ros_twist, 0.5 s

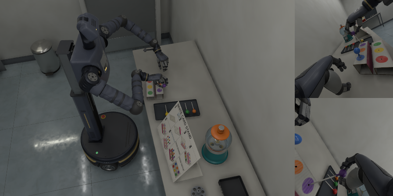R 513 22 915, 58 -28 -77, 81 34 48, 21, tips 15 30 124, 24 65 125, 6 66 125, -10 43 56, -22 42 51. L 500 272 833, 11 -38 -92, -58 72 -37, 42, tips 15 -18 124, 23 -76 125, 7 -75 125, -10 -40 66, -21 -39 59. Base. Camera 539 -1342 2453, -7 63 -78, 100 4 -6

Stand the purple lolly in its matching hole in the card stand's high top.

right_twist: {linear: {x: 0.001, y: -0.002, z: -0.008}, angular: {x: 0.03, y: 0.04, z: -0.02}}
right_gripper: {position: 0.006}
right_thumb: {thumb_x: 0.000, thumb_y: 0.000, thumb_z: 0.000}
right_index: {index_x: 0.000, index_y: 0.000, index_z: 0.000}
right_middle: {middle_x: 0.000, middle_y: 0.000, middle_z: 0.000}
right_ring: {ring_x: 0.000, ring_y: 0.000, ring_z: 0.000}
right_little: {little_x: 0.000, little_y: 0.000, little_z: 0.000}
left_twist: {linear: {x: 0.000, y: 0.000, z: 0.000}, angular: {x: 0.00, y: 0.00, z: 0.00}}
left_gripper: {position: 0.042}
left_thumb: {thumb_x: 0.000, thumb_y: 0.000, thumb_z: 0.000}
left_index: {index_x: 0.000, index_y: 0.000, index_z: 0.000}
left_middle: {middle_x: 0.000, middle_y: 0.000, middle_z: 0.000}
left_ring: {ring_x: 0.000, ring_y: 0.000, ring_z: 0.000}
left_little: {little_x: 0.000, little_y: 0.000, little_z: 0.000}
cmd_vel: {linear: {x: 0.000, y: 0.000}, angular: {z: 0.000}}
